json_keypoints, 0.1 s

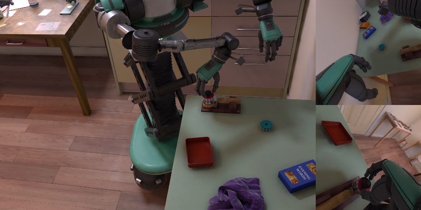R 415 43 84, 0 1 -100, 3 -100 -1, 34, tips 15 22 124, 24 71 125, 6 71 125, -10 41 66, -22 39 60. L 426 300 180, 1 1 -100, -97 23 0, 54, tips 15 -12 124, 24 -81 126, 6 -81 125, -10 -41 66, -21 -39 60. Base. Camera 1336 -498 993, -70 24 -67, 41 91 -10
{"right": {"points": [414.7, 42.5, 204.4, 414.1, 69.9, 84.5, 415.8, 16.3, 84.3], "thumb": [15.4, 22.4, 124.3], "index": [24.2, 70.9, 125.2], "middle": [6.4, 71.2, 124.8], "ring": [-9.7, 40.6, 66.0], "little": [-21.7, 38.7, 59.5]}, "left": {"points": [425.7, 298.3, 300.2, 390.6, 308.0, 180.1, 462.2, 291.2, 180.3], "thumb": [15.3, -12.2, 124.5], "index": [23.6, -80.6, 125.6], "middle": [6.1, -81.0, 125.3], "ring": [-10.0, -40.6, 66.2], "little": [-21.0, -39.2, 59.9]}, "base": [0.0, 0.0, 0.000]}

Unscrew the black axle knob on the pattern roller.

{"right": {"points": [413.9, 42.6, 204.3, 413.2, 68.4, 84.4, 415.0, 18.1, 84.1], "thumb": [15.4, 25.9, 124.3], "index": [24.2, 67.9, 125.2], "middle": [6.4, 68.3, 124.8], "ring": [-10.1, 40.6, 65.9], "little": [-21.4, 38.7, 59.0]}, "left": {"points": [425.5, 298.5, 300.1, 390.4, 308.1, 180.0, 462.0, 291.3, 180.2], "thumb": [15.4, -12.1, 124.5], "index": [23.8, -80.6, 125.6], "middle": [6.0, -81.2, 125.3], "ring": [-9.4, -40.6, 66.3], "little": [-20.7, -39.3, 60.0]}}
